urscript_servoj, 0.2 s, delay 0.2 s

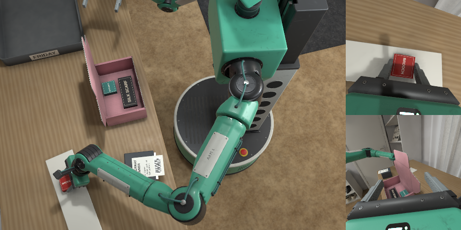R joints 33 22 0 116 -84 80 -31, 553 -147 287, 22 97 -12, 98 -22 2, 110. L joints 81 61 -95 94 -128 59 67, 708 445 31, 55 19 -81, 34 -94 1, 54. Torso joints 559. Base. Camera 333 730 1310, -2 -38 -92, -100 5 0
servoj([0.5720, 0.3847, 0.0078, 2.0189, -1.4707, 1.4003, -0.5433]) # right
rq_move(0) # right
servoj([1.4200, 1.0638, -1.6628, 1.6438, -2.2415, 1.0268, 1.1640]) # left
rq_move(130) # left
set_torso([0.559])
set_base([0.000, 0.000, 0.0000])

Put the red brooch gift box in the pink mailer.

servoj([1.4768, 1.1641, -1.6172, 1.8617, -2.2185, 1.1625, 1.1891]) # left
rq_move(154) # left
set_base([0.000, 0.000, -0.0004])
